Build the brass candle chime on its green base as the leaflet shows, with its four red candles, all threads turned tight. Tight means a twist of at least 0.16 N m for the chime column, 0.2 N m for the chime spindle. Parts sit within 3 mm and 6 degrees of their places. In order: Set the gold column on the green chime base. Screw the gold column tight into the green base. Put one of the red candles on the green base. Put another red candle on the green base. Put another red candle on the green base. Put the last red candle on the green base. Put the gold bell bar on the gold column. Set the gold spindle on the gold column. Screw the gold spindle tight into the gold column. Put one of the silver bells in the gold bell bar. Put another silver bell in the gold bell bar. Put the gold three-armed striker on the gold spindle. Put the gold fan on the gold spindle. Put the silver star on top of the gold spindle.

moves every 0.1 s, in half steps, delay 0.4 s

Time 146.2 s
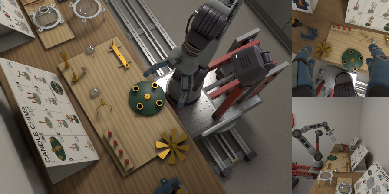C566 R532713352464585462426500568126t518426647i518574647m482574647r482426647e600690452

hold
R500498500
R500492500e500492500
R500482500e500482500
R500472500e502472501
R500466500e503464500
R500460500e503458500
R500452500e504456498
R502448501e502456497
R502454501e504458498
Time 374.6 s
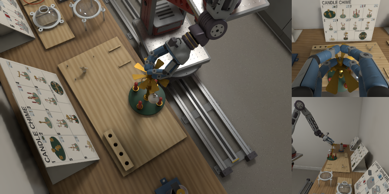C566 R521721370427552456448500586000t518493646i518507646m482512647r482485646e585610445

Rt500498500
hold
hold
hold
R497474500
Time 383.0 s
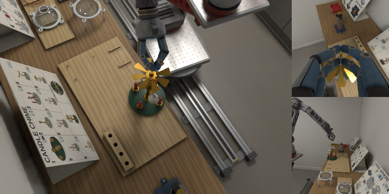C566 R521707368517568429403501477000t518495646i518508646m482508647r482494647e570609459

R500508500
R500510500
R500510500
R500510500
R498512499t500502499
R500510500
R500510500
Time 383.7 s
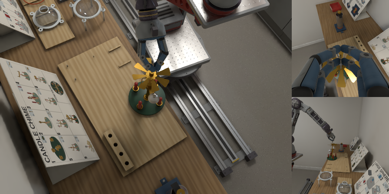C566 R521709368518568429403501477000t518495646i518508646m482508647r482494647e569609459

R500508500
hold
R500500500
R500500500
hold
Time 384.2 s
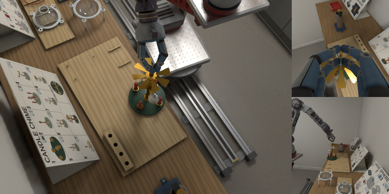C566 R521712368517568429403501477000t518495646i518508646m482508647r482494647e568610458

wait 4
Rt500499499i500499499m500497498r500503498
Rt500492500i500506500m500504499r500495499
Rt500487500i500511500m500510500r500489500
Rt500488501i500511501m500511501r500488501
Rm500508501r500491501
hold
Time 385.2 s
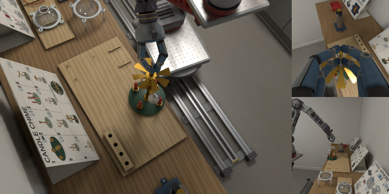C566 R521712368517568429403501477000t518494646i518508646m482508646r482493647e568610457

Ri500501500
hold
hold
R499476502
R500454507t500499500i500501500m500501500r500499500
R494444530t500496500i500505500m500505500r500495500
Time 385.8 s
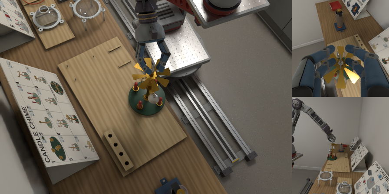C566 R521712368518568429403501477022t518481647i518519647m482519647r482481647e567610457

R487446552t500492500i500508500m500508500r500492500
R482446573t500490500i500511500m500511500r500489500
R481448582t500489500i500512500m500511500r500489500
R480450584t500489500i500512500m500512500r500488500
R482454578t500489500i500512500m500512500r500488500
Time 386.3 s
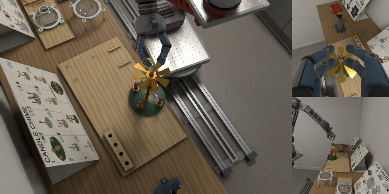C566 R520703372517568429403500477027t518478647i518521647m482521647r482479647e571608461

R484464560t500490500i500510500m500510500r500489500
R489476539
R494488518
R500496507
hold
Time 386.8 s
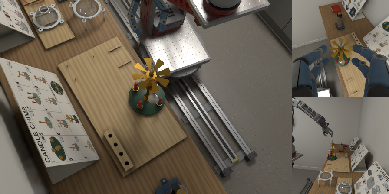C566 R515689393517568429403500477060t518462647i518538647m482538647r482462647e579604473

R500500500
hold
hold
hold
hold
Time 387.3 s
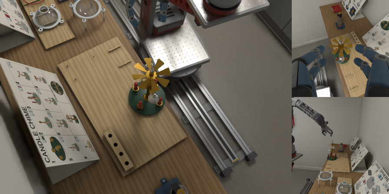C566 R514687397517568429403501477069t518457647i518542647m482542647r482457647e581603475

hold
hold
hold
hold
hold
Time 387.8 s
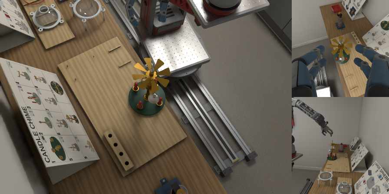C566 R514687397517568429403501477069t518457647i518542647m482542647r482457647e581603475

done
